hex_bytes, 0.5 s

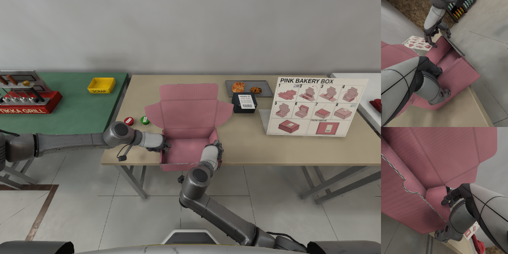R 117 655 339, 50 83 26, 9 -34 93, 70, tips 12 8 134, 27 91 136, 3 98 135, -11 44 71. L -133 682 392, 16 96 21, -98 17 -3, 5, tips 17 -41 132, 25 -63 134, 7 -63 134, -11 -46 60. Base. Head 0 52. Camera 731, 0 79 62, 100 0 0

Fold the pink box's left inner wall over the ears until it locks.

7EF8088087E78517AA4B98028047FE7F981C7FD8148278008008008007FB8068007F3804802FFC7FC8158107FC81080180480F8018008008008057FE7FD800800
